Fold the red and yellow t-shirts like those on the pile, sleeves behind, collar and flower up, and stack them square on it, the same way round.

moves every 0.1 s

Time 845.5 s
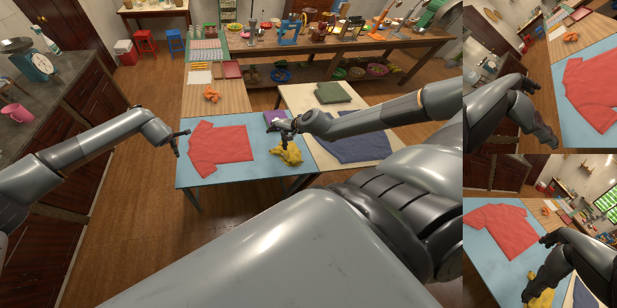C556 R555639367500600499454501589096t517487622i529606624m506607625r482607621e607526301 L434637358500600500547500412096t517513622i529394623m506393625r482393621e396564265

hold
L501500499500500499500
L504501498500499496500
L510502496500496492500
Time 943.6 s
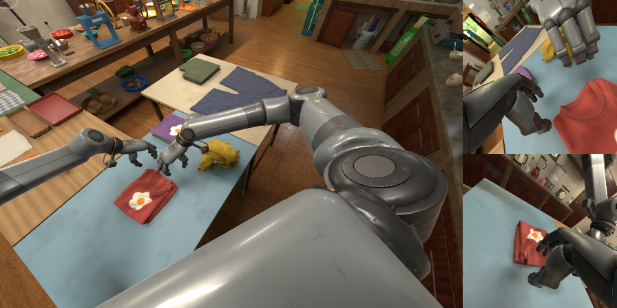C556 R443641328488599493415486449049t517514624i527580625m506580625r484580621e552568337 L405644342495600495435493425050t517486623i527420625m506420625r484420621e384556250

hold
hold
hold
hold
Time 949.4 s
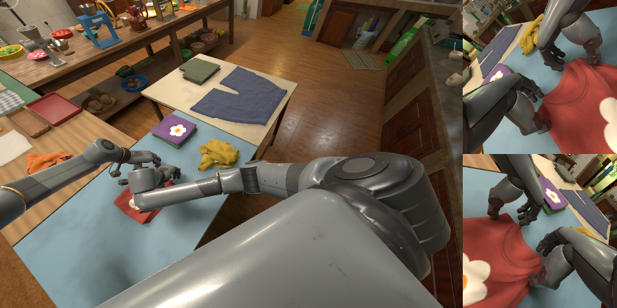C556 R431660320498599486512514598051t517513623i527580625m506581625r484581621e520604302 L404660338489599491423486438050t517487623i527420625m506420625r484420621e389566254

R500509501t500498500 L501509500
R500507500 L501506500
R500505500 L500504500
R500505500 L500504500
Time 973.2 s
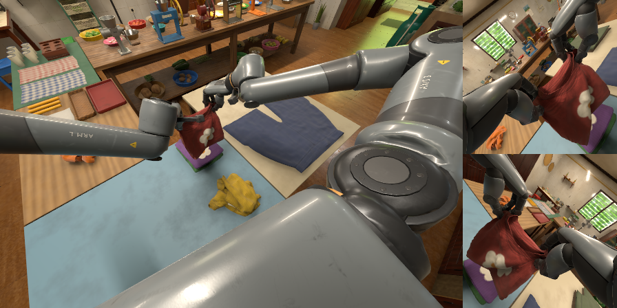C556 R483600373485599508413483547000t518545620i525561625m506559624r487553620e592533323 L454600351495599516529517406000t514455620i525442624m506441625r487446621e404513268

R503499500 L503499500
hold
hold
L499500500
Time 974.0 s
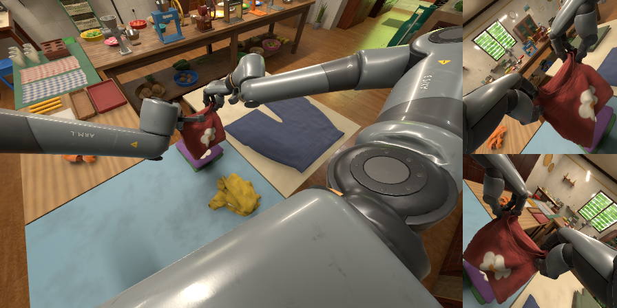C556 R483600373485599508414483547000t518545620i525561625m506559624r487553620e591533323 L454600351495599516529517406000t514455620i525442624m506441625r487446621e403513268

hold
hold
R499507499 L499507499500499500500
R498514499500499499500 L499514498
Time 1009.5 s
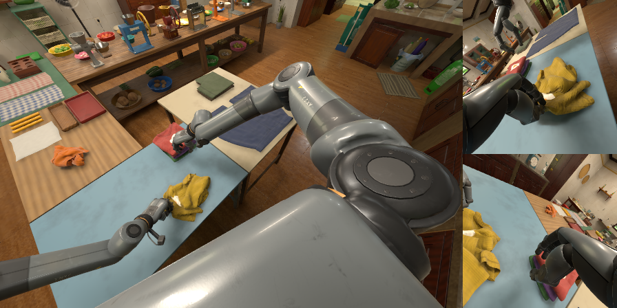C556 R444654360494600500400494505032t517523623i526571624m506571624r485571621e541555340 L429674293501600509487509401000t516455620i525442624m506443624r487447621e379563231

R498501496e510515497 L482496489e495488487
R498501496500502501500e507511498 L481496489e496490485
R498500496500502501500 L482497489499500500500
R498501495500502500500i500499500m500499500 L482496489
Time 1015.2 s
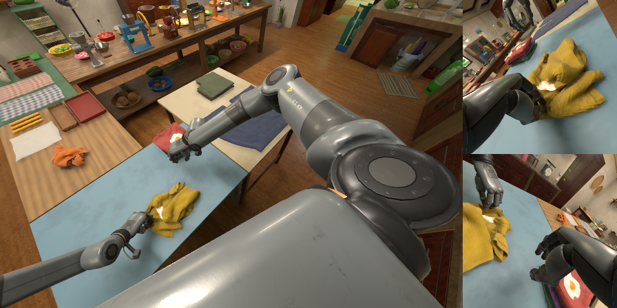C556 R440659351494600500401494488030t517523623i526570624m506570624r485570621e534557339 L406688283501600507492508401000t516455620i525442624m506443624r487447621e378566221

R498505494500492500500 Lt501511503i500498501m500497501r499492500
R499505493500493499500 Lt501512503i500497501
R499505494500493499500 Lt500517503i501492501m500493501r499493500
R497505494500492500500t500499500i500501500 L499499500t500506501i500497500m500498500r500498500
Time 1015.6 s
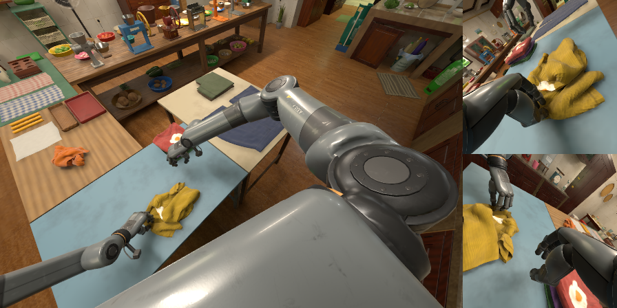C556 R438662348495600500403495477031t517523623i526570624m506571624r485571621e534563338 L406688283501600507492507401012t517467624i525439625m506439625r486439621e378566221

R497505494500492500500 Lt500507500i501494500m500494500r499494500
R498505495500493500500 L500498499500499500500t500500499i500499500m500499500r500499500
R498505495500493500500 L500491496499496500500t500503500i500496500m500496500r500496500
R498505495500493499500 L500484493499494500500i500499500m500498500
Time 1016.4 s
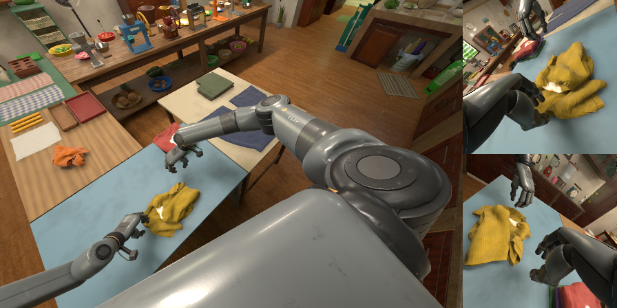C556 R437667343496600498411495455032t517523623i526571624m506571624r485571621e531573334 L406677279500600504506504400026t517474624i525432625m506432625r486432621e376557214

R498505495500493500500 L508488494499493500500e499492498
R498506494500493500500t500499500m500501500 L515495494499494500500e499497504
R498505495501493499500 L519499493499494500500
R498505494501492499500 L519499494499493500500
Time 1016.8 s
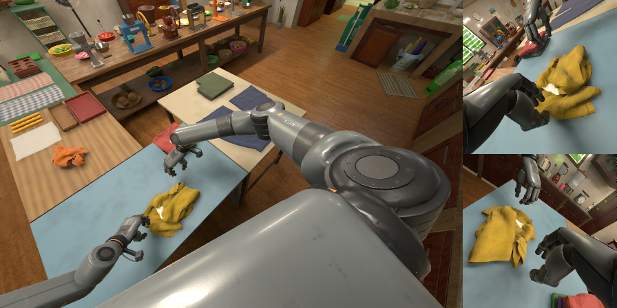C556 R436669340497600498416496445033t517522623i526571624m506572624r485571621e527576332 L411674276500600503516503401026t517474624i525432625m506432625r486432621e376556214

R497505494500492500500 L518499494499493500500
R497505494500493500500i500501500r500501500 L518499493499494500500
R498505495500493500500 L519499493499494500500
R498505495500493500500 L519498494499494500500e503513496
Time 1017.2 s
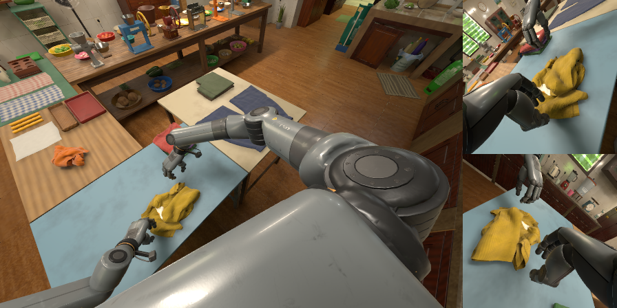C556 R435671338497600498424496436034t517522623i526572624m506572624r485572621e523578329 L419674273500600501526501403026t517474624i525432625m506432625r486432621e377560215

R498505494500493499500 L519498494499494500500
R498505494500493499500 L518499494500494500500
R498503496500496500500 L511499497500496500500
hold
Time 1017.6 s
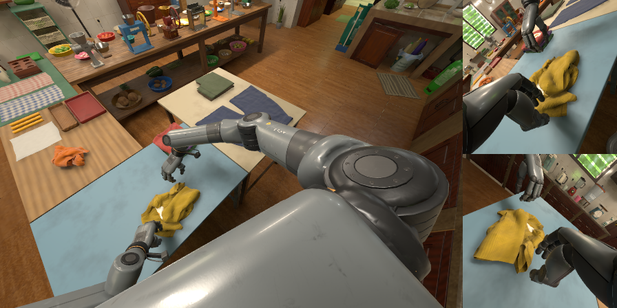C556 R434673335498600497430497429034t517522623i526572624m506572624r485572621e518580326 L426673270500600500534500406026t517474624i525432625m506432625r486432621e378565215

hold
hold
R500504500 L502505500501496500500
R499508500 L504510499501491500500
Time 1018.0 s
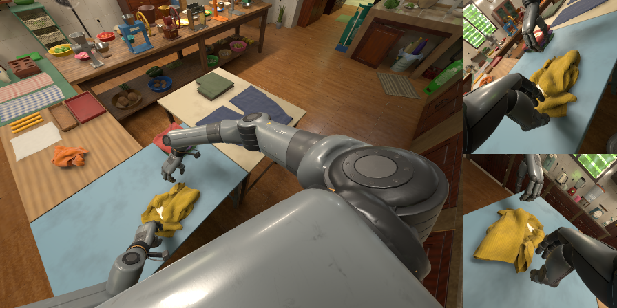C556 R434674335498600498430497429034t517522623i526572624m506572624r485572621e518580326 L426674270500600501536501407026t517474624i525432625m506432625r486432621e378566215

R499510499 L505511499500489500500
R499510499t500499500m500501500 L505511499500488500500
R499511499499499501500 L506511499501488501500
R499510499 L506511499501489501500e508519507
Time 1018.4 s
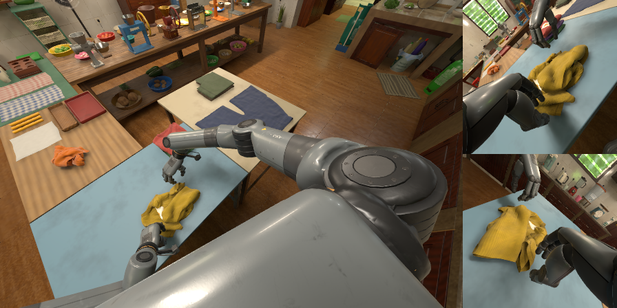C556 R433679335497600497430496429035t517521623i526572624m506573624r485572621e514583321 L429679270499600501552501415026t517474624i525432625m506432625r486432621e381575216

R498510499 L506511499501489501500
R497510500i500501500r500501500 L506511499501489501500
R497509501 L505511499501489500500
R499509500 L505511499500490500500
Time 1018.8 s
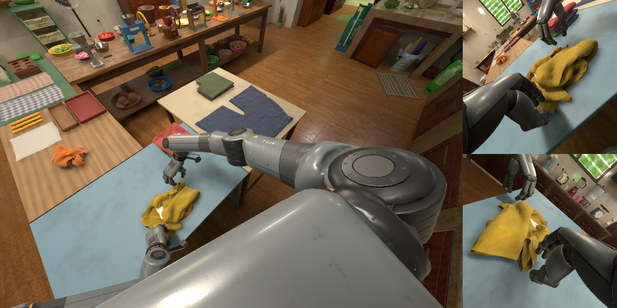C556 R432683335497600496430495428035t517521623i526573624m506573624r485573621e506585314 L431684270498600503566503425026t517474624i525432625m506432625r486432621e385583218

R500507498 L503511500500493501500
Re498504494 L500510501
R501501501500500500500 L500506501
hold
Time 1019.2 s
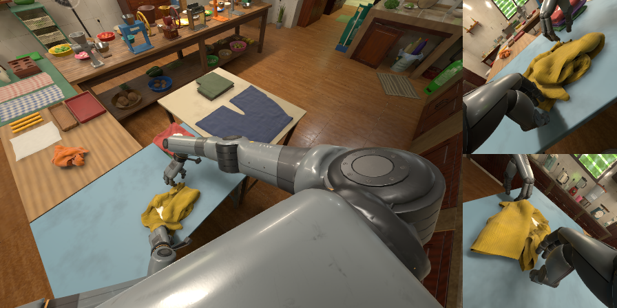C556 R432685335497600496430495428035t517521623i526573624m506573624r485573621e503586311 L432688270497600502570504429026t517474624i525432625m506432625r486432621e388587219

hold
hold
hold
hold
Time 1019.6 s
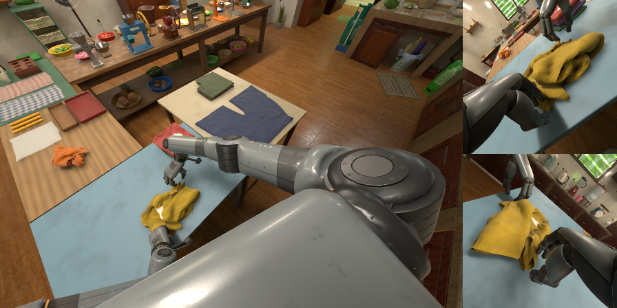C556 R432685335497600497430495428035t517521623i526573624m506573624r485573621e503586311 L432688270497600502570504429026t517474624i525432625m506432625r486432621e388587219

hold
R499500501500506501500 L500501500
R500501500500511501500e539509523 L500502500
R504503497499513500500 L500502501
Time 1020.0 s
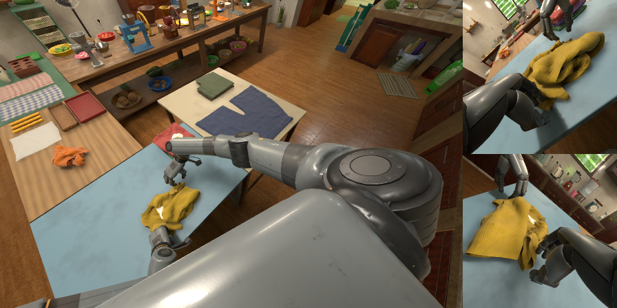C556 R432685335496600497423495436035t517521623i526573624m506573624r485573621e512588316 L432689270497600502570504429026t517474624i525432625m506432625r486432621e388587219

R503503498499513501500 L501502501
R502503498499514501500 L500502500
R501502499500514501500 L499502500
R501503499500513501500 L499502500
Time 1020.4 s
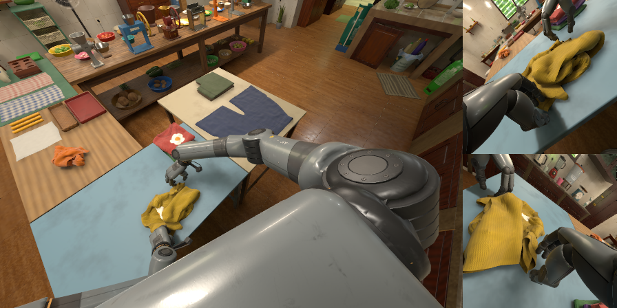C556 R433686334494600497411494454035t517521623i526573624m506573624r485573621e522590321 L431690270497600502570504429026t517474624i525432625m506432625r486432621e388588219

R501503499499513501500 L500502500
R501504499499509501500e507499504 L500503500
R501507499 L500504500
R500509499 L500504500
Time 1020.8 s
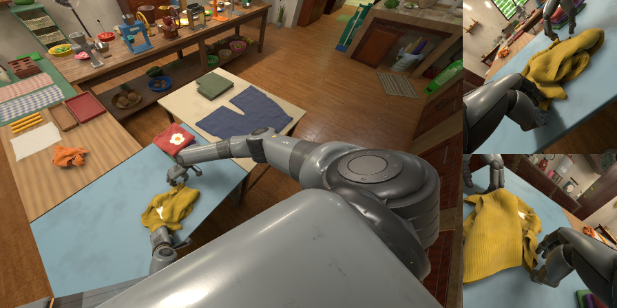C556 R433689334493600497407492463035t517521623i526573624m506573624r485573621e525590322 L431691270497600503570504429026t517474624i525432625m506432625r486432621e388588219

R499510499 L500503500
R500510500 L500503499e500500504
R500509499 L500504499
R500505500
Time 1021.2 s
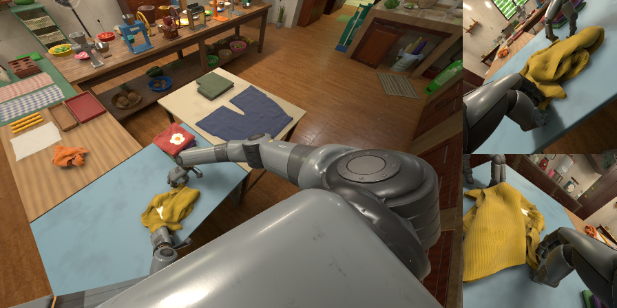C556 R433693333493600497407492463036t517521623i526573624m506573624r485573621e522593318 L431692270497600503570504429026t517474624i525432625m506432625r486432621e389589220

R500502500
hold
Lm500499500
Rr500499500 Lt500499500i500501500m500501500r500501500
Rt500501500r500496500 Lt500496500i500502500r501506500
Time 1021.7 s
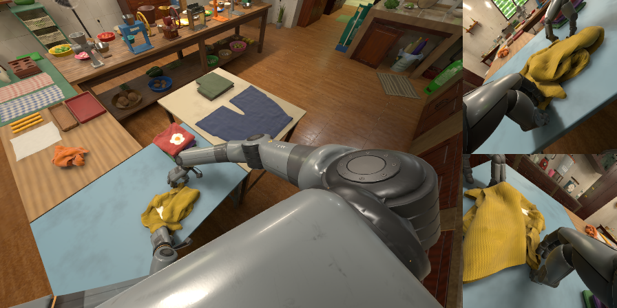C556 R433693334493600497407493463035t517521623i526573624m506573624r485573621e522593318 L431692270497600503570504429026t517474624i525432625m506433625r486432621e389589220

Rt501508499i500496500m500498500r500495500 Lt501492498i500505499m500502499
Rt501518496i499491498m500495499 Lt501488497i499507498m500503499
Rt502528492i499485497m500492498 Lt500501500i500501500m500501500r500497500
Rt502519495i499489498r500497500 L500501500i500498501m500499501
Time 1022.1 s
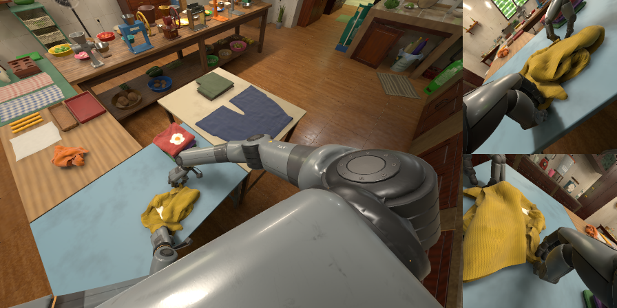C556 R433693333493600497407493463006t518542618i525562622m506567623r486568621e522593318 L431693270497600503570504429015t517468622i525437624m506435624r486436621e389589220

Rt500503500i500497500m500497500r500496500 Lm500499501r500498500
Rt499490504i500503501r500494500 Lt500499500i500499500r500504500
R500500499t499490504i500503501m500499501r500495500 Lt501492498i500504499m500502499r501506500
Rt499492503m500499501r500497500 Lt501485496i499508498m500504499
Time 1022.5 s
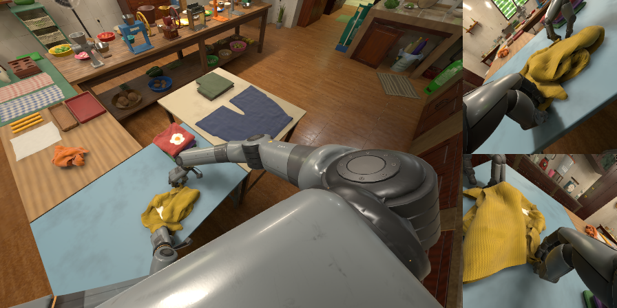C556 R433693333493600497407492463012t517536621i525563623m506565624r486562621e522593318 L431693270497600503570504429014t517467622i525438624m506435624r486439621e389589220

Rt499494502i500502501m500500501r500501500 L500501501t502479493i499512497m500507498
Rt499493502i500503501m500501501r500504500
Rt500493501r500504500 Lt501492497m500504499r500502500
Rt500497501i500500501m500499500r500501500 Lt500499500i500503499m500502500r500503500
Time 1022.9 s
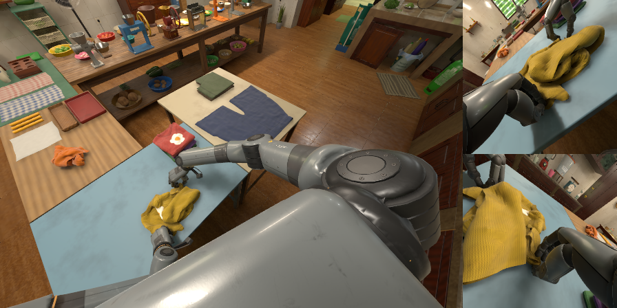C556 R433693333493600497407492463019t517530623i525566624m506565625r486565621e522593318 L431693270497600503570504429000t518453618i524444623m506442622r486441621e389589220

Rt500503500i500499500r500495500 Lt501500501
R500501499t501513497i500494499m500496499 Lr500503500
Rt503525491i499487495m500493497 Lt501498500i500504499m500501500
Rt504528488i499484495m500491497r500498500 L499500500t501499500
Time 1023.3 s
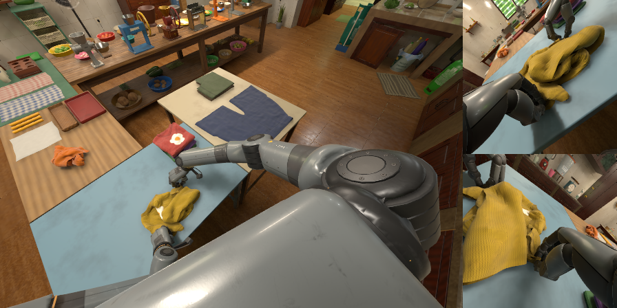C556 R433693333493600497407493463000t518544619i525559623m506560623r486560621e522593318 L431693270497600502570504429000t518454619i524444623m506443623r487444621e389589220

Rt502517492i499490496m500494498r500498500 Lt500500501i500503500m500500501r500501499
Rt502510496i499492498m500498500 Lt500502501i500502500
Ri499491497m500499500r500498500 Lt500500501i500503499r500501500
Rr500498500 Lt501496499i500504499m500502500r500502500
R500500499t503513495i499487496m500497500r500497500 L500501501t501493498i500506498m500503499
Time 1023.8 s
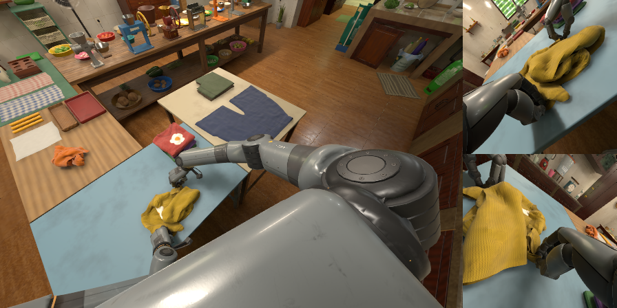C556 R433693333493600497407492463000t517547619i525559623m506556622r486558621e522593318 L431693270497600503570504429000t517455621i524445623m506443623r487445621e389589220

Rt503517492i499485494m500496499 Lt502488495i499509497m500505499
Ri499484494m500496498 Lr500501500
R500500500m500496498r500498500 Lt502491496r500501500
Rt504517492i499483494m500496499 Lt504482491i499514494m500505497
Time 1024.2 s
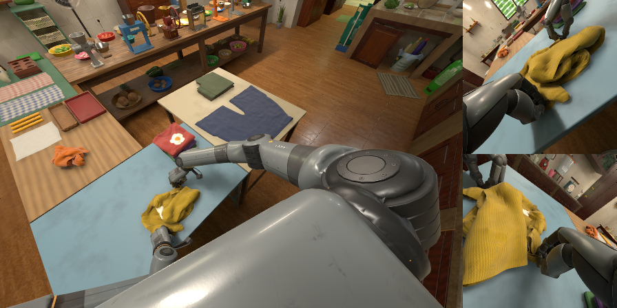C556 R433693333493600497407492463000t516549619i525559624m506554622r487555621e522593318 L431693271497600503570504429000t517454620i524445624m506446623r487447621e389589220

Rt504517491 L499501500t504479489i499516493m500506497r500501500
Rt505518491i499483493m500496499 Lr500501500
Rt505519490i499482493m500495498r500499500
Lt505481490i499516493m500505498r500501500
Rr500498500 Li499517493
Ri498481492m500495498 Lt505481490r500501500
Rt505520490 Lt505480489m500506497
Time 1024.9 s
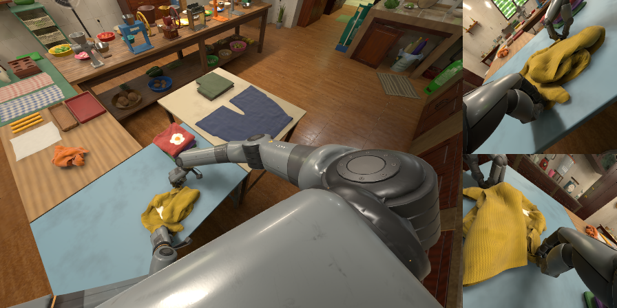C556 R433693333493600497407492463000t516549619i525559624m506553623r487552621e522593318 L431693271497600503570504429000t516451619i524446624m506448623r487449621e389588220

Lr500501500
R500499500t505520489 L499500500i499517492
R500496500m500494497 L497497499
R500493501r500499500 L495494498
R500491501 L494493497
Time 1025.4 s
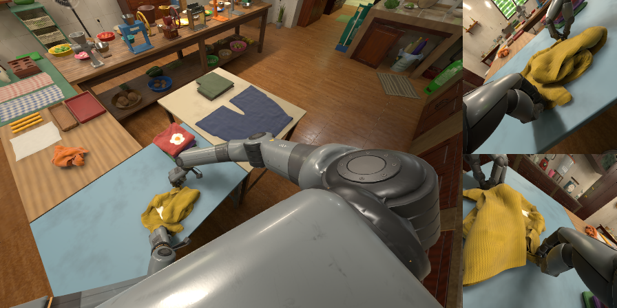C556 R433691333493600497407493463000t516550619i525559625m506553623r487552621e524592319 L430691270497600502570504429000t516451619i524446624m506448623r487450621e388587219

R501490501500501500500 L493491496500502500500
R503488501 L489488495500506500500
R503486501500501500500 L486487495500509500500
R503486502 L486487495500510500500
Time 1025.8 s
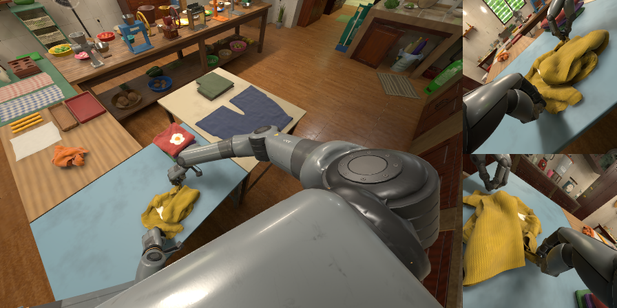C556 R434686333493600497407493465000t516550619i525559625m506553623r487551621e528589323 L425686268498600503564504424000t516451619i524446624m506448623r487450621e384580216

R503486502500501500500 L486486495500510500500r500499500
R503486502e507487511 L486486494500509500500e490474492
R503486502500501500500e506487510 L486486494500509499500e491474492
R502486502 L486486495500510499500t504485493i499514494m500504498e493475490
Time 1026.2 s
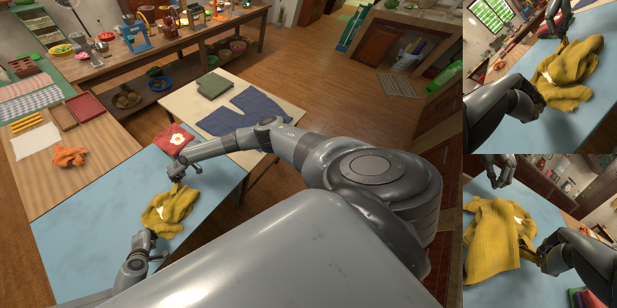C556 R435680334493600498406493466000t516550619i525559625m506553623r487551621e532584328 L419680266498600503553503415000t516451619i524446624m506448623r487449621e379569212

R503489501500501500500 L489489496500508500500t502493497i499509497m500501500e494479491
L494495497500504500500t501500500i500505499m500499501
Lt500508502i500501500m500497502
R500500500 L500500500i500501500
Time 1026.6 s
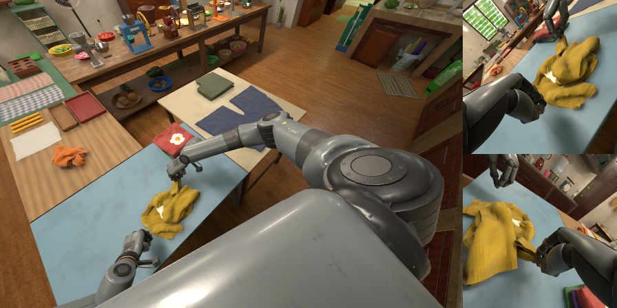C556 R435677335493600498406493467000t516550619i525559625m506553623r487551621e533582330 L416677264499600503546503411000t517454620i524445625m506447624r487449621e378564210

Lt499506501
hold
Lt502489496i499507497m500503498
Lt504476489i499514493m500507496
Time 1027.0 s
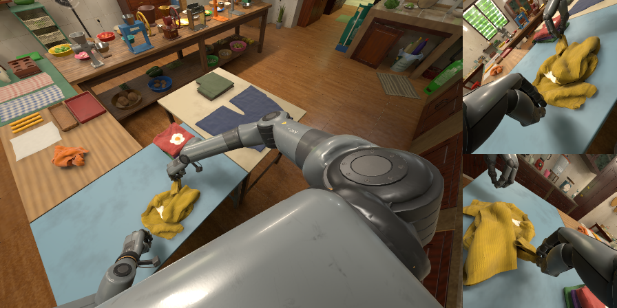C556 R435677335493600498406493467000t516550619i525559625m506553623r487551621e534582330 L416677264499600503546503411000t516458621i524446625m506446624r487449621e378564210

Lt500506502i500501501m500502501
Lt500506503m500502501
hold
Lt500501501
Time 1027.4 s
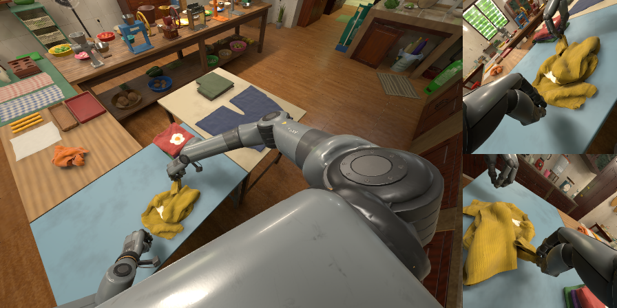C556 R435677335493600498406493467000t516550619i525559625m506553623r487551621e534582330 L416677264499600503546503411000t516461623i524447626m506448625r487449621e378564210

Lt500498500
Lt501495498i500505498m500502499
Lt503483492i499512494m500506497
Lt504473486i499518491m500509495
Lt503479491i499513494m500507497
Lt502489495i499508496m500504498
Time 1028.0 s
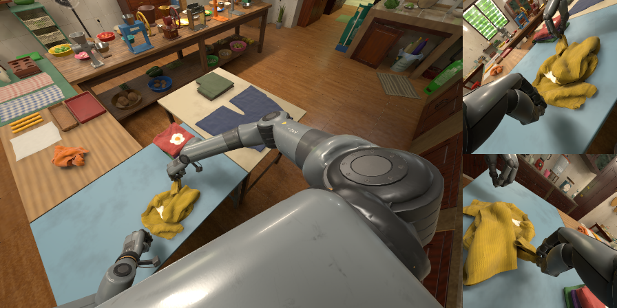C556 R435677335493600498406493467000t516550619i525559625m506553623r487551621e534582330 L416677264499600503546503411000t515456621i524449624m506450624r487449621e378564210

Lt502495498i500505498m500502499
L503501502500499500500t501498498i500502499m500500499r500498500
L507503503t500503500i500497500m500497500r500496500
L508504503500498500500t500511501i501490501m500491501r499492500
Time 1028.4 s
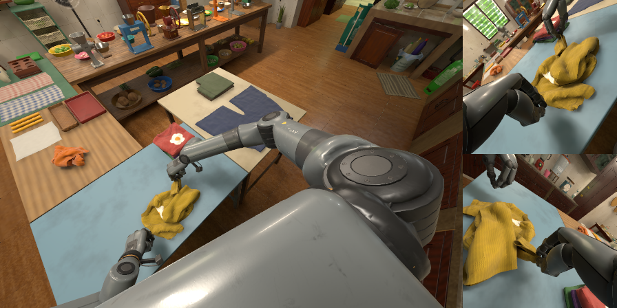C556 R435677335493600498406493467000t516550619i525559625m506553623r487551621e534582330 L418678265499600503547503412000t516459621i524447624m506448624r487446621e378565211

L508503503t500508502i501492501m500493501r500495500
L509503503500498500500t500511502i501490501m500490501r499492500
L509504503500498500500t500504501i500496500m500496500r500496500
L508504503500498500500t501506501i501494500m500493500r499493500
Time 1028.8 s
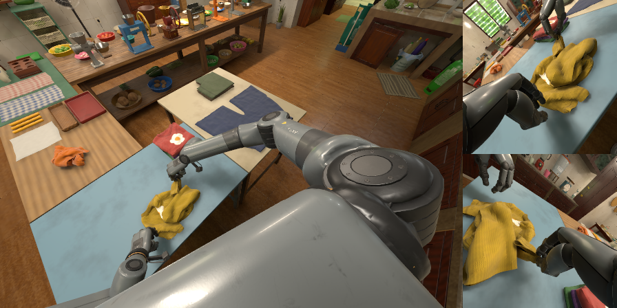C556 R435677335493600498406493467000t516550619i525559625m506553623r487551621e534582330 L422680267499600503550503413015t516469623i525437625m506438625r486438621e379569213

L508503503500498500500t501502500i500498500m500498500r500498500
L508503503500498500500t501506500i501495500m500494500r499494500
L509504503500498500500t500502500i500499500m500499500r500498500
L508504503500498501500t500505500i500495499m500494499r499494500
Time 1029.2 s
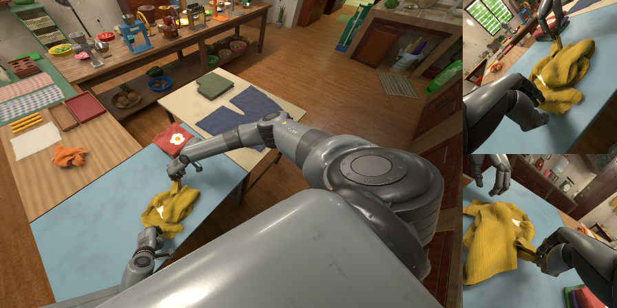C556 R435677335493600498406493467000t516550619i525559625m506553623r487551621e534582330 L425682268499600503553503415024t517474623i525433625m506434625r486433621e381574214

L508503503500498500500t500501500i500499499m500498499r500498500e503507509
L508503503500498500500t500506501i501494500m500494500r499494500e503507508
L508504503500498500500t500504500
L506507502
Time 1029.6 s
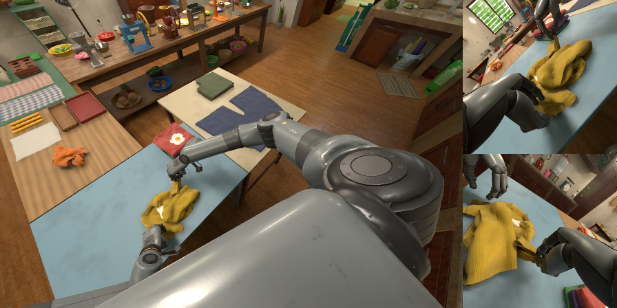C556 R435677335493600498406493467000t516550619i525559625m506553623r487551621e533582330 L429683269498600503555503417034t516478624i526428625m506428625r485428621e382577217

L502510501
L500511500
L499512500
L500512500
